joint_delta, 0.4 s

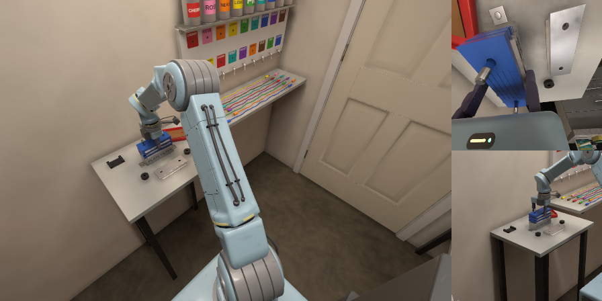R joints 23 42 20 87 -34 63 -105, 623 -101 79, 0 0 -100, -100 0 0, 68. Torso joints 463. Base. Camera -1 127 635, 52 -50 -69, -70 -72 0

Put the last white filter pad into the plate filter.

R509461507511503533480500 B500500500
